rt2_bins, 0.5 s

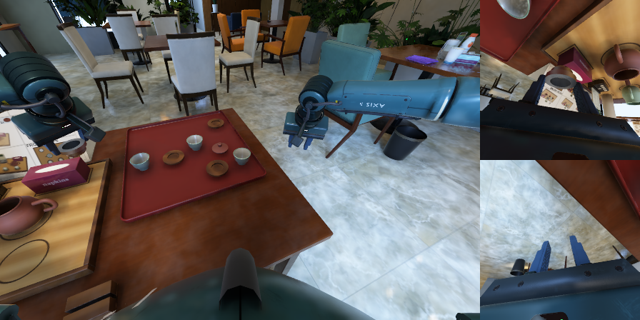R 574 -191 819, 33 -9 -94, 27 96 0, 38. L 467 427 908, 28 49 -82, -87 50 0, 55. Base. Head 0 43. Camera 112 -1 1178, 73 0 -68, 0 -100 0

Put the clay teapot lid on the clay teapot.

0 128 128 128 128 128 128 166 128 128 128 128 128 128 150 132 136 160 128 128
